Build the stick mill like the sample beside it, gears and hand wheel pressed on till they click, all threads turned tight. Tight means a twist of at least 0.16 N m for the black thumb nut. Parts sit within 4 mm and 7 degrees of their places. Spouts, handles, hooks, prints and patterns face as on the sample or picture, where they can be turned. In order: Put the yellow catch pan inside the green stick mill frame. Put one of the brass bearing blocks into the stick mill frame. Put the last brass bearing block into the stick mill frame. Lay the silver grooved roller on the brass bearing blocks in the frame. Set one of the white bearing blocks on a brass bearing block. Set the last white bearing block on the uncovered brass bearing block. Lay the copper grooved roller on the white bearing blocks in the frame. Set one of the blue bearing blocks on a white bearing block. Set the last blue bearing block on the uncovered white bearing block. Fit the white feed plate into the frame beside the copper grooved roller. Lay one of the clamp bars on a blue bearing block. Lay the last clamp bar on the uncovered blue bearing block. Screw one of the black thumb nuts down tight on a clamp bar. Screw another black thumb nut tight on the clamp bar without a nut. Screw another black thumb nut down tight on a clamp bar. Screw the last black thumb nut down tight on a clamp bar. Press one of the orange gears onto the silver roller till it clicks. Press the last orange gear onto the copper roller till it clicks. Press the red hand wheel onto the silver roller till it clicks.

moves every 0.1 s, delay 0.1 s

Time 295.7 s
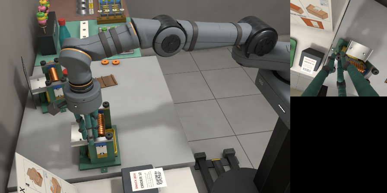C540 R458670407500600499403500526021e514592425

R499499500500559500500
R499499500500559499500
R499499500500555499500
R499499500500534500500
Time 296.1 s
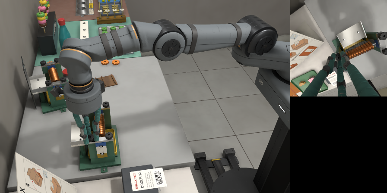C540 R458670407500600500470500595021e514595426

R499499500500512500500
hold
R499499500500500500500
hold
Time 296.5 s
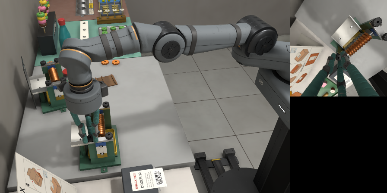C540 R458670407500600500490500600021e514596426

R499499500500499500510
R499499500500499500506
R500499500500494500500
R501500500500475500500
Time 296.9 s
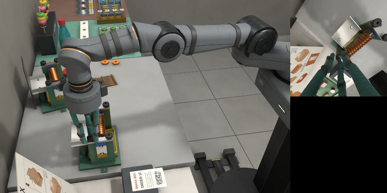C540 R458670407500600500489500599027e514596426

R501500500500454500500
R500500500500444500500e501495500
R500500499500442500500
R500501500500443500500
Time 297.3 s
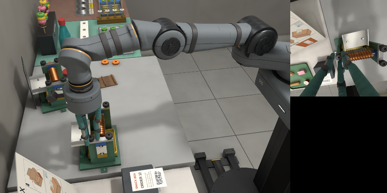C540 R458670407500600500429500570027e514594426

R500500500500442500500
R500500500500441500500
R500500500500442500500
R500500500499442500500e501498501
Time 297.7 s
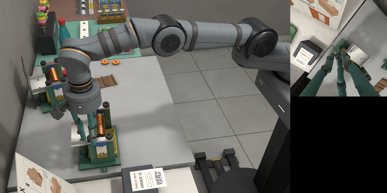C540 R458670407501600500401501490027e514591425

R500499500499442500500
R500500501500442500500
R500500500500441500500
R500500499500441500500
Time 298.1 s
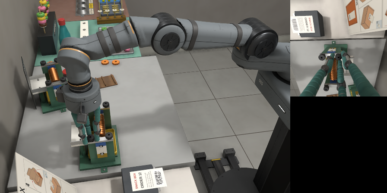C540 R458670407501600500445500417027e514590424

R500500501500443500500
R500500500500442500500e500502499
R500500501500442500500
R500500500499442500500
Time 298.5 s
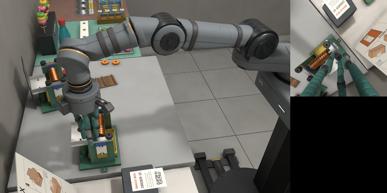C540 R458670407501600500529500404027e514589423

R500500500499441500500
R500500500500442500500
R500500500500442500500
R500500500500442500500
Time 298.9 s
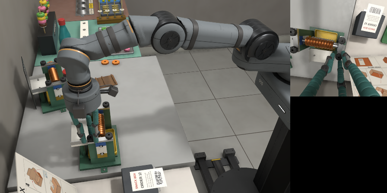C540 R458670407501600500592499461027e514588423

R500500500500446500500
R500500500500466500500
R500500500500488500500
hold
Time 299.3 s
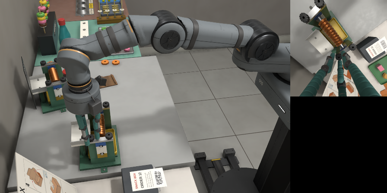C540 R458670407501600500597499523027e514587423

hold
R501500500500501500488
R501500500500505500500
R500500500500523500500e500504502
R500500500500542500500
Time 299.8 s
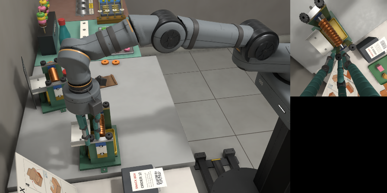C540 R458670407501600500598499521023e514587423

R500500500500551500500
R500500500500553500491
R500500500501554500500
R500500500501554500500e499505500
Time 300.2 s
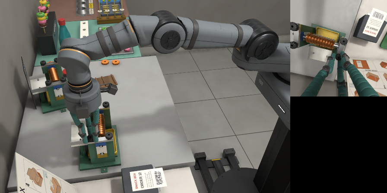C540 R458670407501600500588499452021e514588423

R500500500500553500500
R500500500500553500500
R500500500500554499500
R500500500500554499500
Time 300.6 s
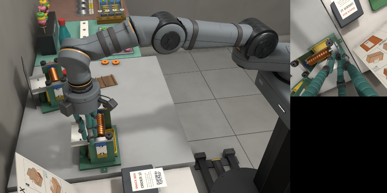C540 R458670407501600500536500407021e514589424

R500500500500554500500
R500500500500553499500e499504501
R500500500500553499500
R499500500500554500500
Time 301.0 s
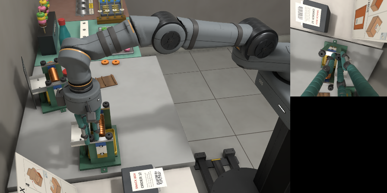C540 R458670407501600500448500415021e514589424

R499500500500553500500e499504501
R499499500500553500500
R499499500500554500500
R499499500500550499500e501505501
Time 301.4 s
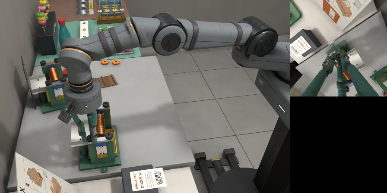C540 R458670407500600500402500479021e514590425

R499499500500531499500
R499499500500512500500
hold
hold
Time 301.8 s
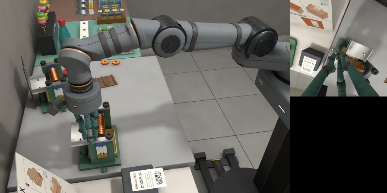C540 R458670407500600500403500526021e514592425

R499499500500500500510
hold
hold
hold
hold
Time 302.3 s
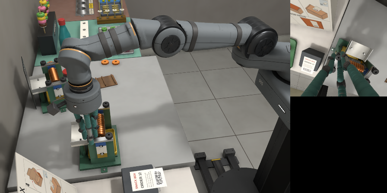C540 R458670407500600500404500527021e514592425

hold
hold
hold
R500499500
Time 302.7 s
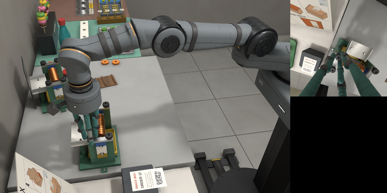C540 R458670407500600500404501527030e514592425

hold
hold
hold
R500496500
R500491500
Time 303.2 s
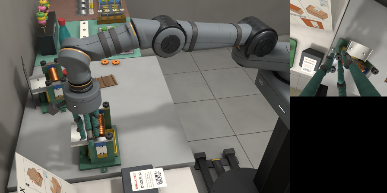C540 R458670407500600500404500527031e514592425

R500486500
R500482500
R500484500
R500489500
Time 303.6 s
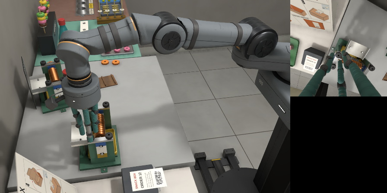C540 R458664407500600500404500527031e514588425

R500495500
hold
hold
hold
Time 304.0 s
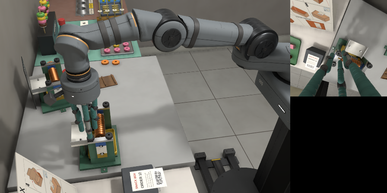C540 R458661407500600500404500527031e514587424

hold
hold
R500500501
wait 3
B500497497
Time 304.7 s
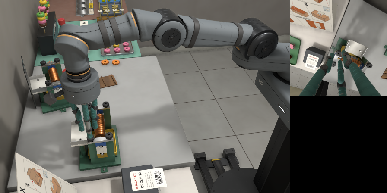C540 R458661407500600500404500527031e514587424

B500489490
B500478479
B500466468
B501455458
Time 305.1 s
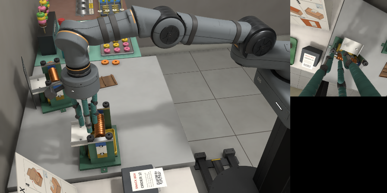C540 R457661416500600500404500529031e513587432

B504447450
R500500501 B506441444
B508438441
B512437440
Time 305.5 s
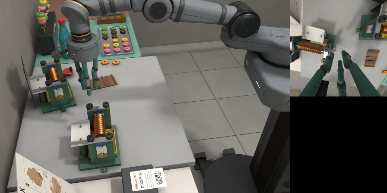C540 R451661466500600500410500543031e510587473

B515439441
B516443444
B517449449
B517457456
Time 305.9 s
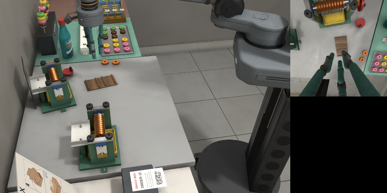C540 R450661519500600499418500557031e510587522

B514466465
B510477475
B505491486
hold
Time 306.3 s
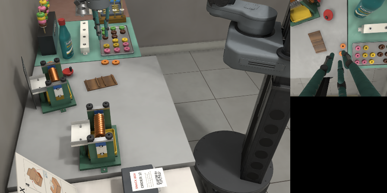C540 R453661560500600499426501567031e511587552

hold
hold
hold
hold
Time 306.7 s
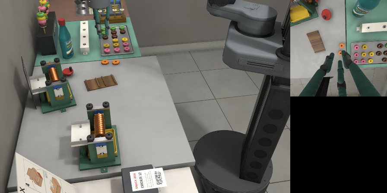C540 R453661562500600500426500568031e511587552

hold
hold
R500502500
R500508501e500508500
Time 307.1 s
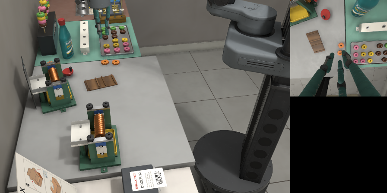C540 R453661563500600500427500568031e511587552

R500517501e500517500
R500522500e500522500
R500523500e500522500
R500520500e500521500
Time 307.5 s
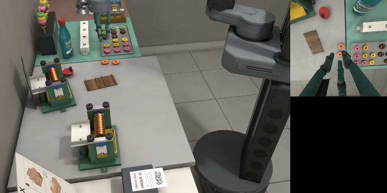C540 R453666563500600500427500568031e511593552

R500513500e500514500
Re500505500
hold
hold
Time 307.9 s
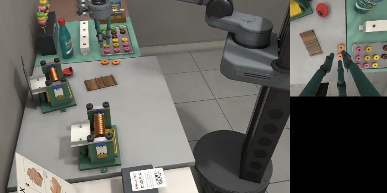C540 R453673563500600500427500568031e511599552

hold
R502502501501497502533
R505505502502494504500
R510508503503489508500e529484510
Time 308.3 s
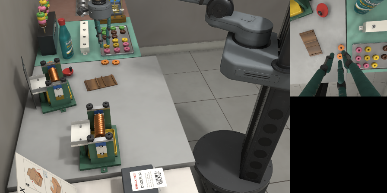C540 R453674564499600501425499567033e513598553

R513511503505485511500e540479509
R517514504506481514500e546474508
R520517504507477516500
R521517503507476516500
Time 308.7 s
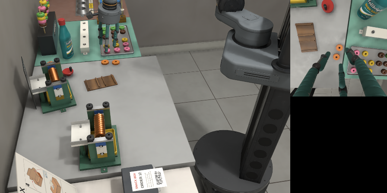C540 R459679565483598506414482548064e528590556

R519514502506479515500
R514511501504484511500
R508507500502489507500
R503504500501494503500
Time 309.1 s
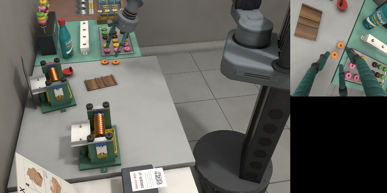C540 R467685566460591507410460518064e547587558

hold
R500501500500500500500
hold
hold
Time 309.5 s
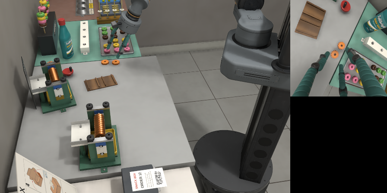C540 R468686566457590506411457513064e549587559

hold
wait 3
R500499499
hold
hold
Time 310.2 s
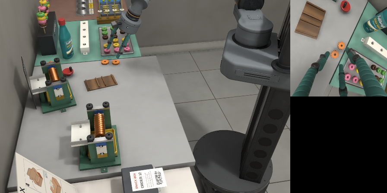C540 R468686566457590506411457513064e549587558

hold
R499504501
R498507501
R496513500
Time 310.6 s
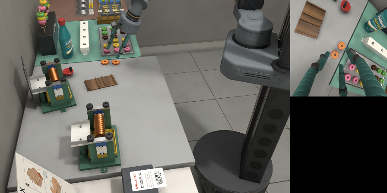C540 R468687566457590506411457513064e549587558

R495518500
R494520501
R494521501
R495518501
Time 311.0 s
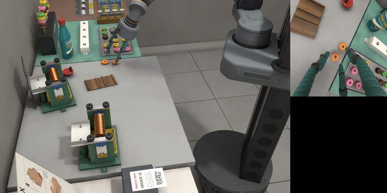C540 R465695566457590506411457513064e545592559

R496513501
R498507500
R499504500
hold
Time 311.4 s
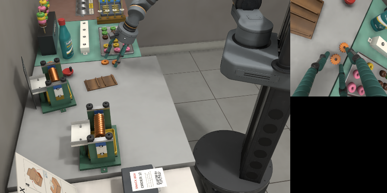C540 R464700566457590506411457513064e543597559

hold
R499502500500500500471
hold
hold
hold
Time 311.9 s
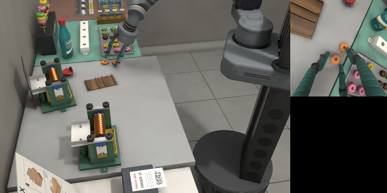C540 R464700566457590506411457513064e543597559

hold
R499501500
hold
hold
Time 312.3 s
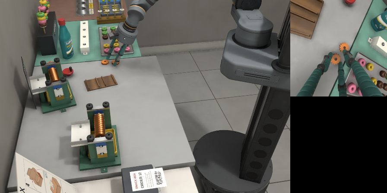C540 R464700566457590506411457513042e542597559

hold
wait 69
R500500500
R500496500
R500490499499500500500
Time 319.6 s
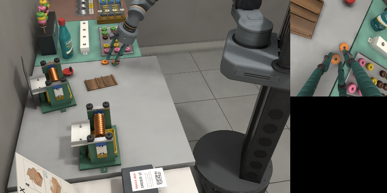C540 R464700567457590506411457513041e543597559

R500482494497501498500
R500477487495502496500
R499479473491504492500
R498484458485505488500
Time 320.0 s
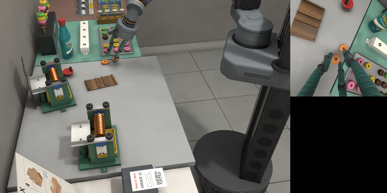C540 R464694565459591504410459515041e543592559

R497492445480507484500
R496497437477508482500e466513490
R496500434475508482500e466522491
R496500434474508484500
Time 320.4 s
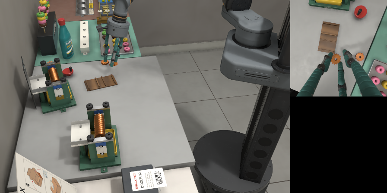C540 R463688542480596480407487533041e531592555

R496499434473508487500
R495499436472508491500
R495498436471509494500
R494498436469509497500
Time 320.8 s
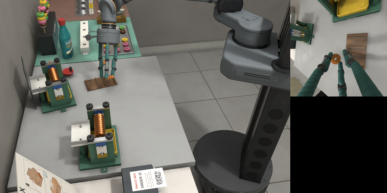C540 R461688516493586449411518542041e520603552

R494498437469509499500e502542496
R494499440470509499500
R495503448472509500500
R495507457475508501500
